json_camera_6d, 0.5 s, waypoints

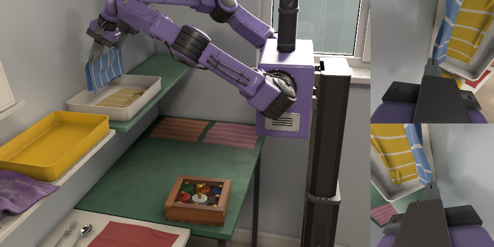R -253 -298 1627, -43 75 50, -85 -52 6, 2. L -310 -225 1466, -44 75 50, 85 53 -6, 2. Base. Camera 1709, -3 -91 -41
{"right": {"position": [-0.253, -0.298, 1.627], "rotation": [-0.302, 0.401, -0.865, -0.851, -0.522, 0.055], "gripper": 0.002}, "left": {"position": [-0.310, -0.225, 1.466], "rotation": [0.305, -0.398, 0.865, 0.847, 0.529, -0.055], "gripper": 0.002}, "base": [0.000, 0.000, 0.000]}

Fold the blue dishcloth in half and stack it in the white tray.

{"right": {"position": [-0.283, -0.264, 1.647], "rotation": [-0.302, 0.403, -0.864, -0.842, -0.537, 0.043], "gripper": 0.000}, "left": {"position": [-0.341, -0.190, 1.486], "rotation": [0.305, -0.401, 0.864, 0.840, 0.540, -0.046], "gripper": 0.000}, "base": [0.000, 0.000, 0.000]}
